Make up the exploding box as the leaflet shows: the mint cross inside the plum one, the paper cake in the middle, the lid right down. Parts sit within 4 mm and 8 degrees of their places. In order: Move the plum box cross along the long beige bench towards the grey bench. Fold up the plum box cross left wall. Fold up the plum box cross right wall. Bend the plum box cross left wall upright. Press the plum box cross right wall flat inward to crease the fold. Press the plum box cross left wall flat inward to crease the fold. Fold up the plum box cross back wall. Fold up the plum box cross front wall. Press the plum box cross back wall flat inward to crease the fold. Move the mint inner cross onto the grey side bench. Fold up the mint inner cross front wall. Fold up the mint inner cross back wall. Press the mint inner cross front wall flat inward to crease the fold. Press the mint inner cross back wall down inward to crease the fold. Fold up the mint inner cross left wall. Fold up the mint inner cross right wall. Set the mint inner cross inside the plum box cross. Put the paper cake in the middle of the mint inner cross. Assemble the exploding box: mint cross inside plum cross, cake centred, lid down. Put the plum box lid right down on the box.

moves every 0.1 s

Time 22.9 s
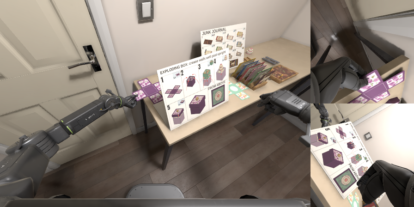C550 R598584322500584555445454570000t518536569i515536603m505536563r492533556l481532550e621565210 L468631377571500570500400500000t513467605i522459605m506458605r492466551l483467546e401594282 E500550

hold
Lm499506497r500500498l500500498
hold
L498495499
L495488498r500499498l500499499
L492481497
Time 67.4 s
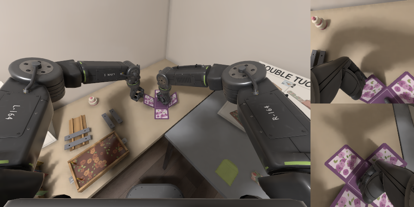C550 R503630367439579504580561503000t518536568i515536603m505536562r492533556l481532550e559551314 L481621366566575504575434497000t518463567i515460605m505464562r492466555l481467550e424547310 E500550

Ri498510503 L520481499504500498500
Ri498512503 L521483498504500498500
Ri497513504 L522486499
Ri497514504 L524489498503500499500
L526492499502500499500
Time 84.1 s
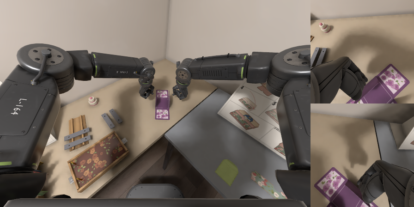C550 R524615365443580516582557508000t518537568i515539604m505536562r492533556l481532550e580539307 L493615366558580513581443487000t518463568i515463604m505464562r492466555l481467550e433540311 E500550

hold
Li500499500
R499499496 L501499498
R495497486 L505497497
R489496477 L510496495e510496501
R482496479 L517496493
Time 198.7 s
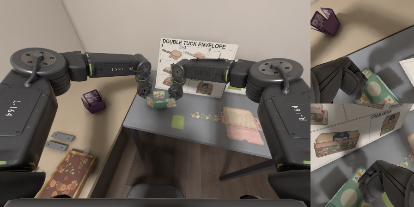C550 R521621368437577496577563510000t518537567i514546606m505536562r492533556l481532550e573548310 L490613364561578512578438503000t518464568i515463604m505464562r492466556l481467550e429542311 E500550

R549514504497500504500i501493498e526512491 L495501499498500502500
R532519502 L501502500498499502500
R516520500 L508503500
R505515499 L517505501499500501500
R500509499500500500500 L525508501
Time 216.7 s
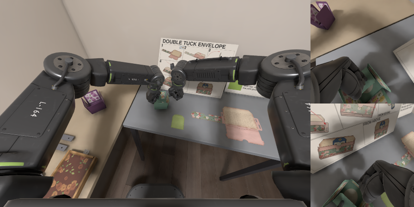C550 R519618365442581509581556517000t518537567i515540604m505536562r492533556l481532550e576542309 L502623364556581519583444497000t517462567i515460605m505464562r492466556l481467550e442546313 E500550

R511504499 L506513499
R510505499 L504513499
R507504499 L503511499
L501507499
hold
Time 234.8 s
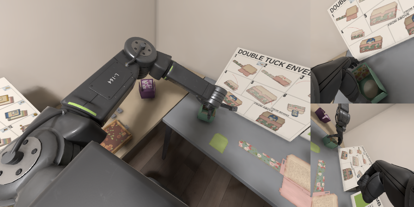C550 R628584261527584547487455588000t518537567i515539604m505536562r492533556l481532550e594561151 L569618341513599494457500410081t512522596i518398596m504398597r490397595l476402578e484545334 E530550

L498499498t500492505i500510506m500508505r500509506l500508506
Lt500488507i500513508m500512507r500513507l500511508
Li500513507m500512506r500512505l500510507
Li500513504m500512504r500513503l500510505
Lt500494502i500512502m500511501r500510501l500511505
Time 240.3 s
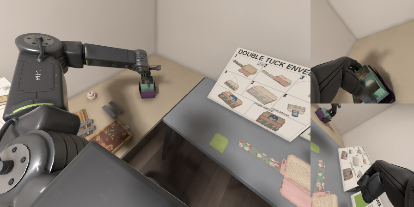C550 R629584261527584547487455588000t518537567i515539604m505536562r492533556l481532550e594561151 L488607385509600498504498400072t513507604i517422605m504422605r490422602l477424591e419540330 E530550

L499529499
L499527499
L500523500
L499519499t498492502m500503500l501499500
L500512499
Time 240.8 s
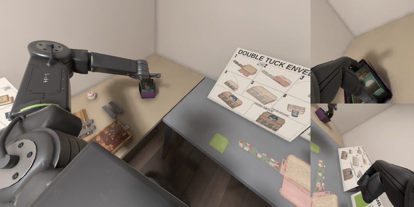C550 R629585261527584547487455588000t518537567i515539604m505536562r492533556l481532550e594561151 L488617385509600498504498400073t513507604i517422605m504422605r490422602l477423591e420545331 E530550

L499506499t499494501m500502499
Lt500498501i500501500m500501500l500501500
Lt501500500i500499500m500499500r500499500l499500500
Lt501501500l499499500
Lt500501499i500498500m500498500r500497500l499498500
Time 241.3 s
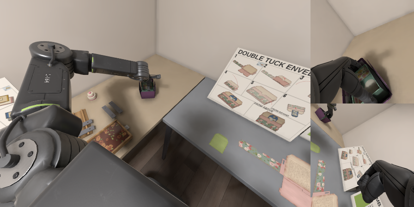C550 R629585261527584547487455588000t518537567i515539604m505536562r492533556l481532550e594561151 L488618385509600499504498400076t513509604i517420605m504421605r489421602l477422591e421546331 E530550

Lt500502499i500497500m500497500r500497500
Lt500505497i500493499m500492500r500493500l500495498
Lt500507497i500490498m500489499r500491499l500492496
Lt500504499r500491499l500489494
Lt500500501r500493499
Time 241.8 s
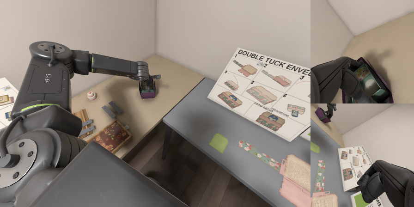C550 R629585261527584547487455588000t518537567i515539604m505536562r492533556l481532550e594561151 L488618385509600499504498400081t513515601i518410604m503410604r489410601l477415587e421546331 E530550

hold
Ll499495497
Lt500499500l499497498
Ll499497498
hold
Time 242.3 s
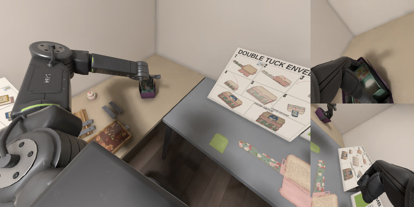C550 R629585261527584547487455588000t518537567i515539604m505536562r492533556l481532550e594561151 L488618385509600499504498400081t513512602i518409603m503409604r489408601l477412586e421546331 E530550

hold
L499493499
L499486499
L500480499
L500476500
L500469500
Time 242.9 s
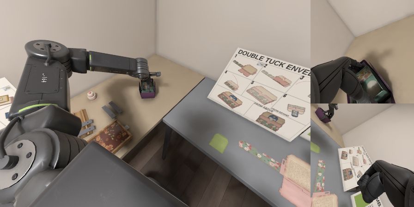C550 R629585261527584547487455588000t518537567i515539604m505536562r492533556l481532550e594561151 L488613385509600499504498400081t513513602i518409603m503409604r489408601l477412586e420544331 E530550

L499464500
L499462499
L499466499
L500477499
L500487499
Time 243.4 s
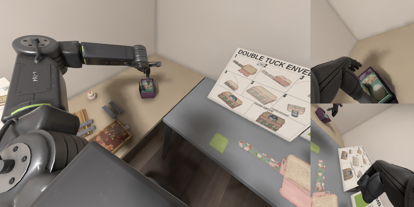C550 R629585261527584547487455588000t518537567i515539604m505536562r492533556l481532550e594561151 L488601385509600499504498400081t513513602i518409603m503409604r489408601l477412585e417541329 E530550

hold
hold
hold
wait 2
Li501500500r500507501
Lt500499501i502501501m501501501r500532498l501517506
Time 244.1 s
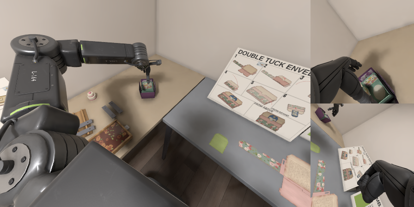C550 R629585261527584547487455588000t518537567i515539604m505536562r492533556l481532550e594561151 L488599385509600499504498400081t513513602i518409603m503409604r489412602l476411585e417540329 E530550

Lt500498501r501555477l504544499
Li502502501m502502501r502548460l506555476
Lr501527458l504539460
Ll501514464
Lr500501493l500499484
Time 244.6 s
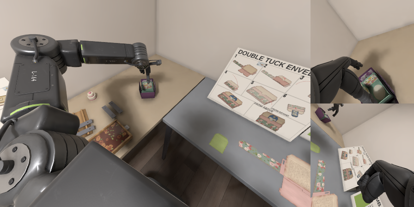C550 R629585261527584547487455588000t518537567i515539604m505536562r492533556l481532550e594561151 L488599385509600499504498400081t513511603i520411604m505410605r491466558l482468553e417540329 E530550

Lr501500498l501499495
L491499498500501501500t499490501i500505501m500505500r501500498l501500498
L475500497500502503500t499484501i500511501m500511500
L455500494501504506500t500485501i500512501m500512500r500500498l500500499
L436500492501505509500t500488500i500511500m500512500
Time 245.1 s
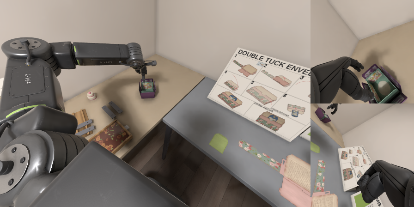C550 R629585261527584547487455588000t518537567i515539604m505536562r492533556l481532550e594561151 L480599384506600499502499400061t513496605i520423606m505421605r492466556l482467550e413541326 E530550

L423501490501506511500t500495500i500510500m500512500
L416501489501507512500t500495500i499500500m500501500
L414502489501507512500t500490500i499502500m500503500r500500498l500500498
L413502489502507513500t500498500i500503500m500503500r499500500l500500501
L413502489502507513500t500498500i500501500m500503500r499500500l501500500e462531445
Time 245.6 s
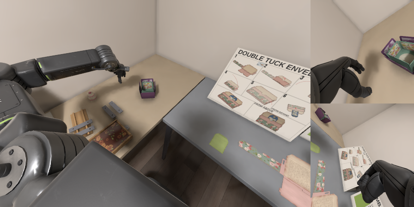C550 R629585261527584547487455588000t518537567i515539604m505536562r492533556l481532550e595561151 L447600381490599501493501400045t513487605i520429606m505430605r491466555l482467550e394550309 E530550

L413501489502507513500t500495499i500504499m500506499r500500498l500500499e468533446
L413502488501507513500t500502500i500502500m500501500r501500500l500500501e474533447
L413503488501507513500t500503500l500500501e478526447
L415505488501507513500e483518452
L419507489502506513500r500500501e487512457
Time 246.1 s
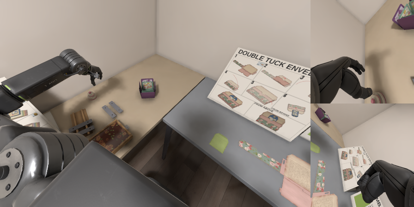C550 R629584261527584547487455588000t518537567i515539604m505536562r492533556l481532550e595561152 L414601377474596505483501401045t512489604i520432606m505431605r492466555l482467550e383561289 E530550

L434512491501505511500e490506465
L456519493e494499479
L476519496e497495491
L490514498e498493496
Le499497498
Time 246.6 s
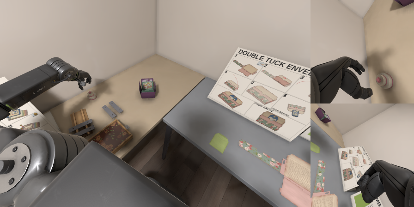C550 R629584261527584547487455588000t518537567i515539604m505536562r492533556l481532550e595561152 L399606375467594507479500402046t512490604i520432606m505431605r492466556l482467550e381561280 E530550

hold
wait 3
L501500500
L502500500
hold
L501500500
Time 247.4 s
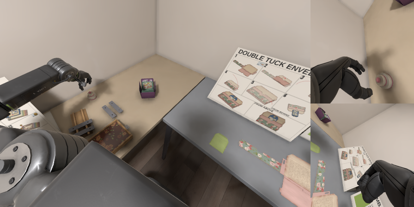C550 R629584261527584547487455588000t518537567i515539604m505536562r492533556l481532550e595561152 L399607375467594507480500402046t512490604i520432606m505431605r492466556l482467550e381561280 E530550

hold
hold
L501512500
L501523500
L501531500e501493507
L501532499
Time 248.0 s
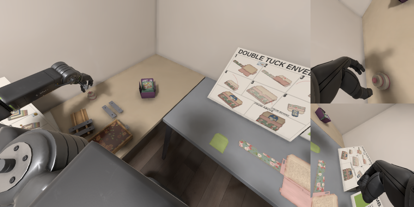C550 R629584261527584547487455588000t518537567i515539604m505536562r492533556l481532550e595561152 L399612375467594507480500402046t512490604i520432606m505431605r492466556l482467550e381560281 E530550

L501530499
L500526499
L500518499
hold
hold
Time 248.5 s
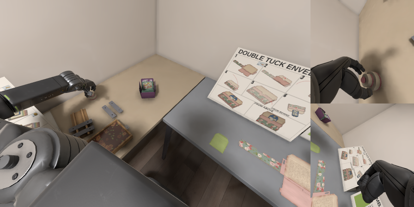C550 R629584261527584547487455588000t518537567i515539604m505536562r492533556l481532550e595561152 L399622375467594507480500402046t512490604i520432606m505431605r492466556l482467550e381558283 E530550

hold
hold
Lt500497500i500503500m500503500
Lt500491500i500508500m500509500
Lt500488500i500512500m500512500
Lt500489500i500513500m500513500
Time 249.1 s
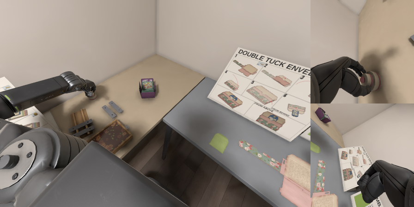C550 R629584261527584547487455588000t518537567i515539604m505536562r492533556l481532550e595561152 L399622375467594507479500402028t512481605i520440606m505440606r492466556l482467550e381558283 E530550

Lt500490500i500507500m500506500
Lt500498499i500502499m500501499
Lt501494498i499503498m500502498r500500498l500500498
Lt501494498
Lt501491498i500506499m500505499r500500497
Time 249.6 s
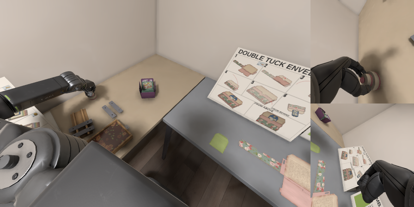C550 R629584261527584547487455588000t518537567i515539604m505536562r492533556l481532550e595561152 L399622375467594507480500402027t512482604i520442605m506442605r492466554l482467549e381558283 E530550

Ll501500498
hold
Lt501492499i499505499r500500498l501500498
hold
hold
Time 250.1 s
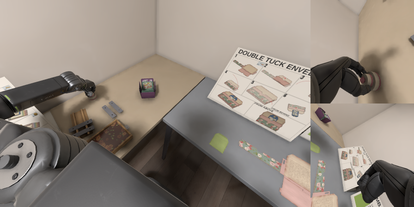C550 R629584261527584547487455588000t518537567i515539604m505536562r492533556l481532550e595561152 L399622375467594507479500402026t512482605i520443606m506443606r492466551l483467547e381558283 E530550

L500494500
L500487500r499499499l500499499
L500480500
L500474499
L500465499
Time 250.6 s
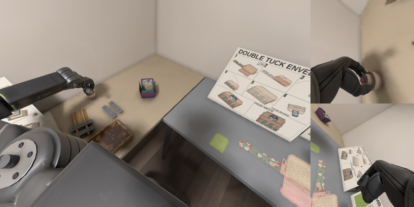C550 R629584261527584547487455588000t518537567i515539604m505536562r492533556l481532550e595561152 L400616375467594507479500402026t513482605i520443606m506443606r491466550l482466546e381558282 E530550

L502454499
L509442500
L521435501500501500500e502495508
L543444504500506500500e505497518
L564459505500511500500
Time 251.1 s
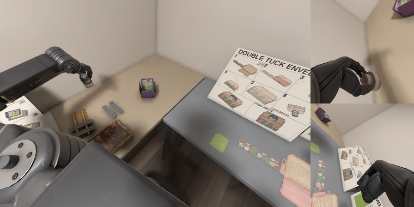C550 R629584261527584547487455588000t518537567i515539604m505536562r492533556l481532550e595561152 L407595376467594508477500403026t513482605i520443606m506443606r491466550l482466546e381556283 E530550

L579477507500514500500
L586489507500515501500
L589496507500515500500
L590499507500515500500
L591500507500515499500
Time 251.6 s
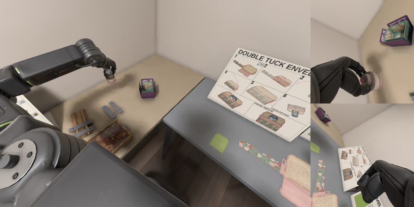C550 R629584261527584547487455588000t518537567i515539604m505536562r492533556l481532550e595561151 L440591379468594514458499409026t513482605i520443606m506443606r491466550l482466546e388552299 E530550

L591500507500515499500
L591500507500515499500
L589501506500515499500e548487550
L585505506501514500500
L576510505501513500500
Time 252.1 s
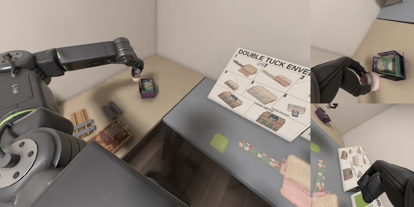C550 R629584261527584547487455588000t518537567i515539604m505536562r492533556l481532550e595561151 L475592383472594520441499419026t513482605i520443606m506443606r491466550l482466546e404547320 E530550

L555517503
L532522502500505499500
L513519501
hold
hold
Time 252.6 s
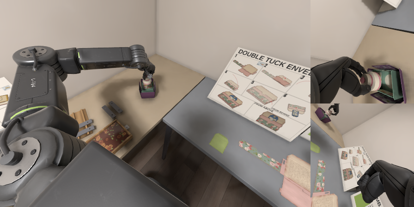C550 R629584261527584547487455588000t518537567i515539604m505536562r492533556l481532550e594561151 L486598384473594521437500423026t513482605i520443606m506443606r491466550l482466546e414547327 E530550

hold
L499500499
hold
L499501499
L499508500499500499500
L498517500498500499500
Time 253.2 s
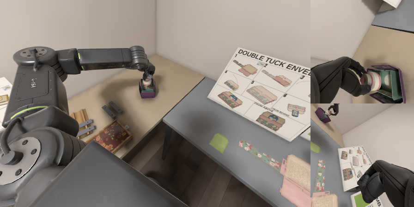C550 R629584261527584547487455588000t518537567i515539604m505536562r492533556l481532550e594561151 L486600384474594521436500423026t513482605i520443606m506443606r491466550l482466546e414548327 E530550

L498526501t502492499r500499499l500500499
L499530500
L499533500
L499533499
L499532499
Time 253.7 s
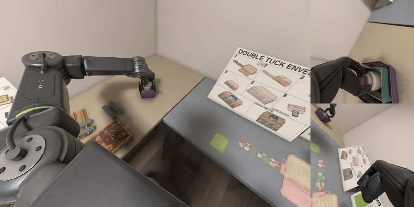C550 R629584261527584547487455588000t518537567i515539604m505536562r492533556l481532550e594561151 L486612384474595520437499423026t514482605i520443606m506443606r491465549l482466545e415551328 E530550

L499530499
L499524499
L499518499
L499514499
L500511499
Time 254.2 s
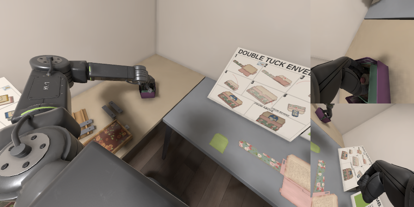C550 R629584261527584547487455588000t518537567i515539604m505536562r492533556l481532550e594561151 L486620384474595520437499423026t514482605i520443606m506443606r491465549l482466545e416554329 E530550

hold
Lt500493499i499503499m500502499
Lt500498500i500501500m500501500
Lt500501500i500499500m500499500
Lt501502500i500499500m500499500
Lt501502500i500498500m500498500
Lt500502500i500497500m500497500
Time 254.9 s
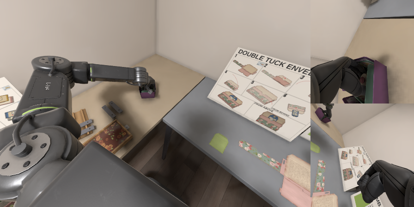C550 R629584261527584547487455588000t518537567i515539604m505536562r492533556l481532550e594561151 L486622384474595520437499423030t514484605i520441606m506442606r491465549l482466545e417555329 E530550

Lt500505500i500493500m500493500r500500501l500500501
Lt499506500i500492500m500492500r500501502l500500502
Lt499504500r500501504l500500503
Lr500501504
Lr500501504
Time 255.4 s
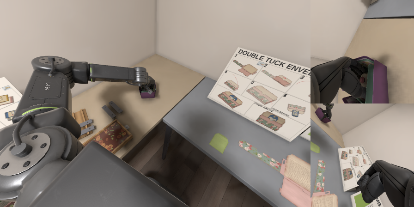C550 R629584261527584547487455588000t518537567i515539604m505536562r492533556l481532550e594561151 L486622384474595520437499423044t513489605i520433606m506433606r492466553l482466547e416555329 E530550

Lt500499499r500500502l500500501
Ll500500501
Lr500500501
hold
hold
Ll501501501
hold
L498500499
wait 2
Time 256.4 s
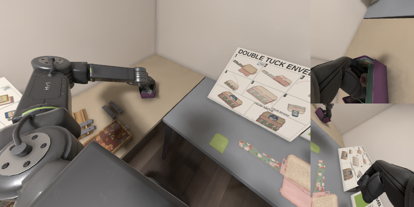C550 R629584261527584547487455588000t518537567i515539604m505536562r492533556l481532550e594561151 L486622384474595520437499423043t513488604i520433606m506433606r492466556l482467550e416555329 E530550

hold
hold
L500493499
L500487499
L500482500
L499479500
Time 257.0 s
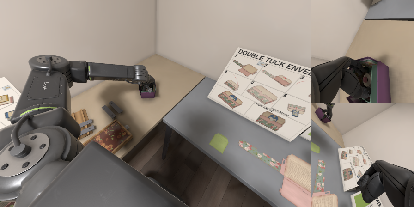C550 R629584261527584547487455588000t518537567i515539604m505536562r492533556l481532550e594561151 L486618384474595520437499423043t513488604i520433606m506433606r492466556l482467550e416554329 E530550

L499476500
L499472499e496488499
L499465499
L500459499
L500460500
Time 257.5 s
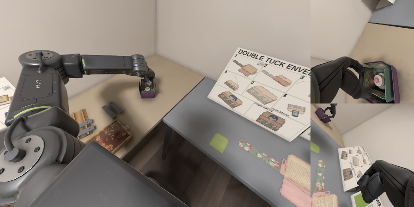C550 R629584261527584547487455588000t518537567i515539604m505536562r492533556l481532550e594561151 L486606384475595520436499423043t513488604i520433606m506433606r492466556l482467550e414550328 E530550

L500467499
L499479499
L499489499
hold
hold
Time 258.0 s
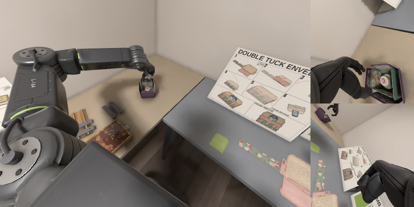C550 R629584261527584547487455588000t518537567i515539604m505536562r492533556l481532550e594561151 L486599384474595520436499423043t513488604i520433606m506433606r492466556l482467550e413548327 E530550

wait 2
Lt513494501i500492499m499496500r500500501
Lt534477495i501478497m499485501r500502512l500502504
Lt544458482i502460486m499457494r497480539l497494524
Lt533444468i502456478m499451487r493437541l489466537
Lt502442461i501471482m499459483r494412513l483434521
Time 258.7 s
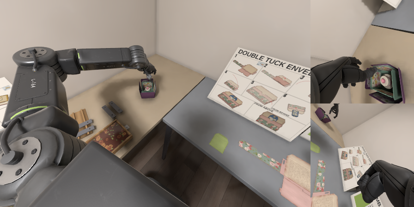C550 R629584261527584547487455588000t518537567i515539604m505536562r492533556l481532550e594561151 L486599384474595520437499423044t559453590i522396595m505396603r489451594l481462573e413548327 E530550

Lt490461472i500488490l485438502
Li500495495m499491492r500473488l494466492
Lt495497498i497505505m499501501r500496497l499490493
Lt497511507i492531520m499536516r501521512l500504503
Lt492524511i492560524m500576503r503557509l505530509
